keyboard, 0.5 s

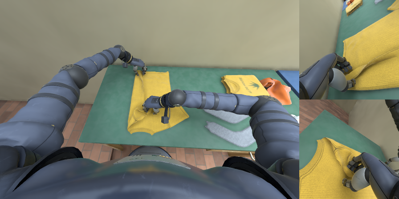R 6 541 251, -3 100 1, -93 -3 36, 30, tips 15 24 125, 21 69 125, 4 69 125, -12 69 121, -28 72 109. L -69 544 570, 4 100 1, -97 4 -24, 29, tips 15 -25 125, 21 -69 125, 4 -69 125, -13 -70 122, -27 -72 109. Base. Head 3 58. Camera 1369, 0 85 53, 100 0 0

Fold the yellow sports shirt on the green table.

R> d7 r26 w1 L> a4 r25
